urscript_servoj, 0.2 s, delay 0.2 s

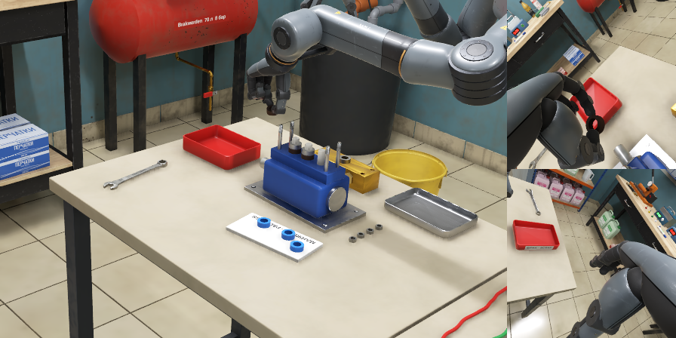R joints 10 10 -18 135 -2 -106 22, 480 -174 263, 0 0 -100, 100 0 0, 96, tips 17 -13 122, 29 106 123, 6 107 125, -18 107 121. L joints 43 48 -46 96 73 -59 -15, 610 119 155, -2 1 -100, -52 85 2, 9, tips 17 -28 108, 25 -63 109, 6 -44 65, -14 -43 58. Torso joints 738. Base. Camera 634 1745 787, 0 -90 -43, -100 -3 5
servoj([0.1661, 0.1676, -0.3062, 2.3570, -0.0267, -1.8537, 0.3817]) # right
rq_move(0) # right
set_thumb([0.017, -0.013, 0.122]) # right
set_index([0.029, 0.106, 0.123]) # right
set_middle([0.006, 0.107, 0.125]) # right
set_ring([-0.018, 0.107, 0.121]) # right
servoj([0.7430, 0.8438, -0.8026, 1.6804, 1.2732, -1.0223, -0.2607]) # left
rq_move(230) # left
set_thumb([0.017, -0.028, 0.108]) # left
set_index([0.025, -0.063, 0.109]) # left
set_middle([0.006, -0.044, 0.065]) # left
set_ring([-0.014, -0.043, 0.058]) # left
set_torso([0.738])
set_base([0.000, 0.000, 0.0000])

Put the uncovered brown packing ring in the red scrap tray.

servoj([0.1657, 0.1675, -0.3050, 2.3570, -0.0255, -1.8534, 0.3812]) # right
servoj([0.7437, 0.5754, -0.8945, 1.4574, 0.7667, -0.9203, 0.3973]) # left
rq_move(255) # left
set_thumb([0.018, -0.031, 0.106]) # left
set_index([0.025, -0.059, 0.107]) # left
set_middle([0.006, -0.044, 0.064]) # left
set_ring([-0.013, -0.043, 0.057]) # left
